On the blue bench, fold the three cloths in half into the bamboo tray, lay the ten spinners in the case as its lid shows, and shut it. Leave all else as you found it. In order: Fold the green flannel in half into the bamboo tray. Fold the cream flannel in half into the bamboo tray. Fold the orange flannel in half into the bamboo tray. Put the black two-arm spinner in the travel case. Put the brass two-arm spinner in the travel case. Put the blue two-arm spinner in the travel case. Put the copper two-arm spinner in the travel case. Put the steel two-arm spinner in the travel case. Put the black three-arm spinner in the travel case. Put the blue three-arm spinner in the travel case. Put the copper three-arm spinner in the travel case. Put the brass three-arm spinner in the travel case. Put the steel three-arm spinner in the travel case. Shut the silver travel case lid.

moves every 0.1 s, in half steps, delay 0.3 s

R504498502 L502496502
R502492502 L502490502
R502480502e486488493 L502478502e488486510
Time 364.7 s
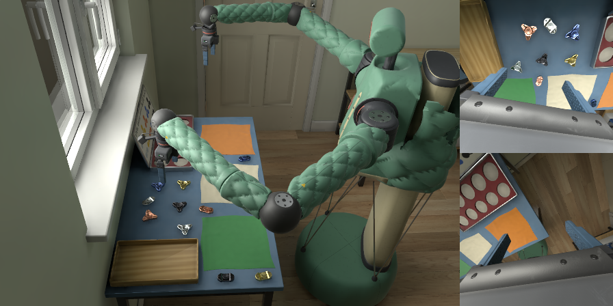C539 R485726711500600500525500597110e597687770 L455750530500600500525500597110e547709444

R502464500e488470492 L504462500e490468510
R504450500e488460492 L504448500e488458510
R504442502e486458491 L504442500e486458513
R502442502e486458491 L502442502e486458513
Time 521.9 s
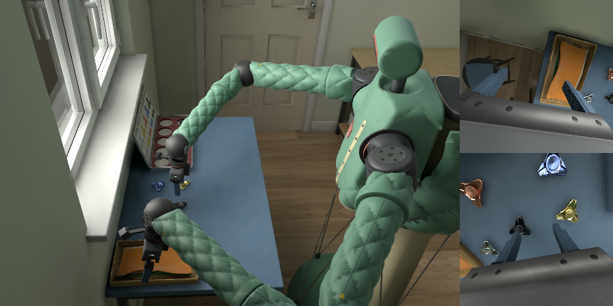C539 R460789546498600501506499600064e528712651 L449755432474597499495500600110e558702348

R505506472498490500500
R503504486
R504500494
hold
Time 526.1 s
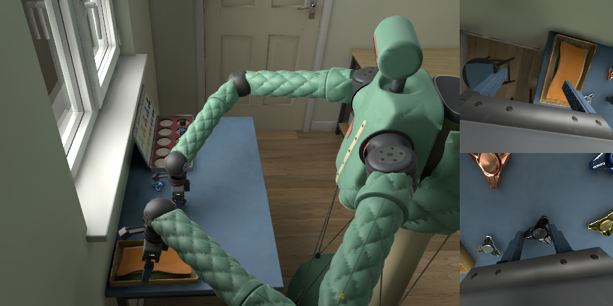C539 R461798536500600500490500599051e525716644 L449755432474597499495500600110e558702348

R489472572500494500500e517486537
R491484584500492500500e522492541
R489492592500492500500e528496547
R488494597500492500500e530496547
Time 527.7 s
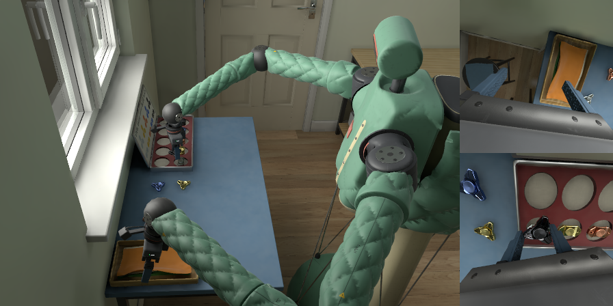C539 R451789605500600500467500594051e550706681 L449755432474597499495500600110e558702348

R484498599500490502500e517504513
R480498595500492500500e506504504
R475498593500492500500e498502498
R472498595502492500500
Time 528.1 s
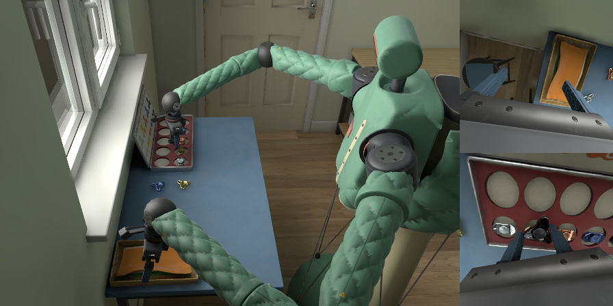C539 R448789629500600500460500591051e558705689 L449755432474597499495500600110e558702348

R469498593502492500500
R468496595500492502500
R469498593500492502500
R469500591500492502500e477508479
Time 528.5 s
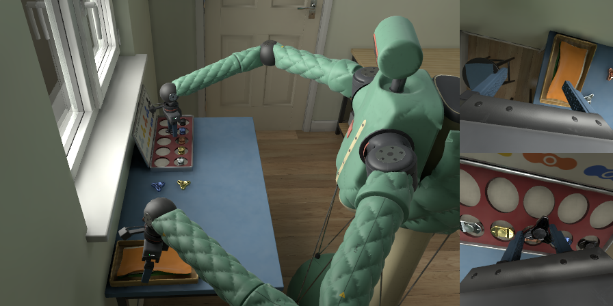C539 R443789646500600500454500589051e559704690 L449755432474597499495500600110e558702348

R473504583502492500500
R477506573502494500500
R484512555502496500500
R491514538500496502500
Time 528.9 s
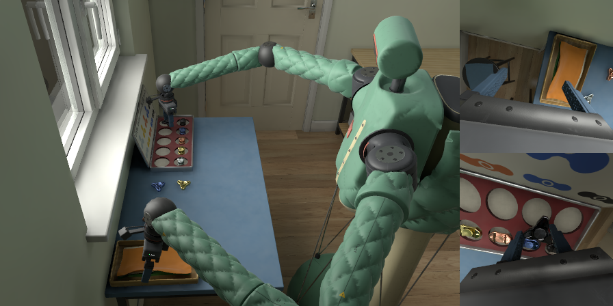C539 R435789669500600499448500586051e557705688 L449755432474597499495500600110e558702348

R497510524
R501504518
R500500506
hold
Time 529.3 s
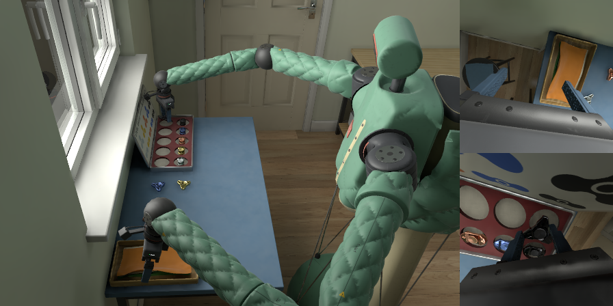C539 R431792679500600500446500584051e556707686 L449755432474597499495500600110e558702348

hold
hold
R504498502
R502502502
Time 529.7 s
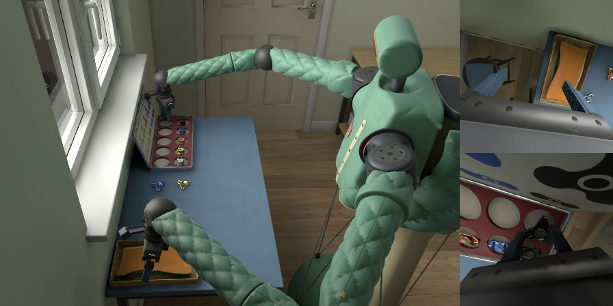C539 R431793681500600500445500584051e555708686 L449755432474597499495500600110e558702348

R502506502
R502508500
R502508500
R500508500500498500500
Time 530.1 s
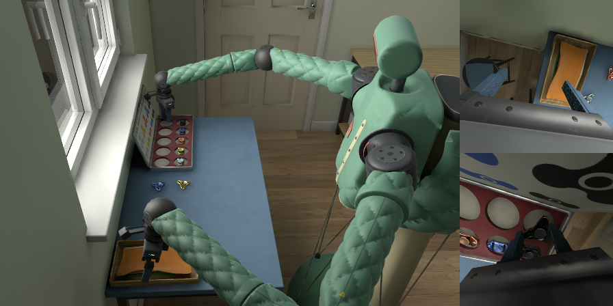C539 R431794681500600500446500584051e556708686 L449755432474597499495500600110e558702348

R500508500
R502508500
R502506500
R502506500
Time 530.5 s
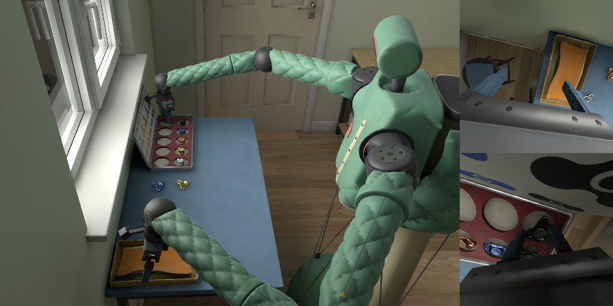C539 R431797681500600500445500583051e555710685 L449755432474597499495500600110e558702348

R502506500
R504506502e479506481
hold
R502498502
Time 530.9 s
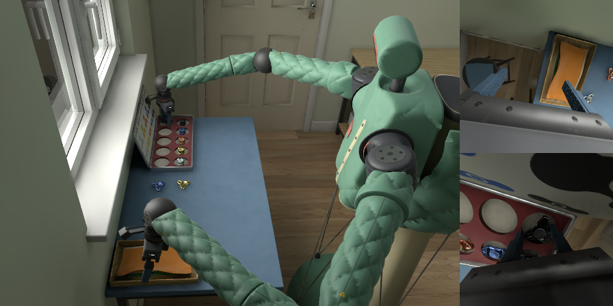C539 R431799681500600500445500583051e555711684 L449755432474597499495500600110e558702348

R502498500
hold
R502498500500500500510
R502498500500500500507
hold
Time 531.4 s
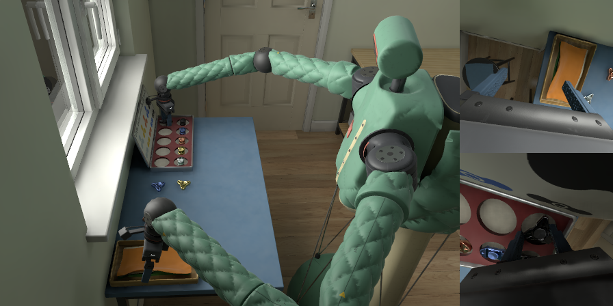C539 R431800681500600500445500583051e554711684 L449755432474597499495500600110e558702348

hold
hold
hold
hold
R502494502
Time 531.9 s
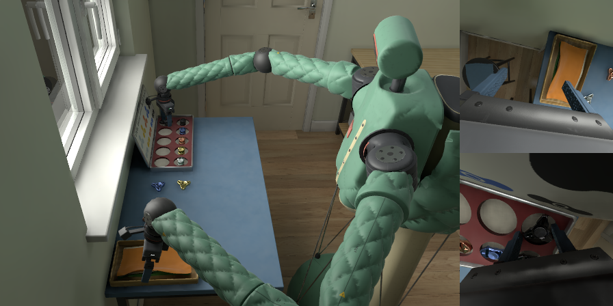C539 R431800681500600500445500583058e554711684 L449755432474597499495500600110e558702348

R502488502
R502476500
R504468496
R503462486500502500500
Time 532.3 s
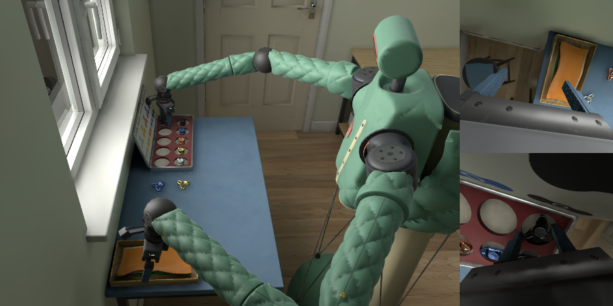C539 R431800681500600500445500583058e554711684 L449755432474597499495500600110e558702348

R505462474
R506466458500504500500
R508474440500504500500
R511484424500506500500e481496485
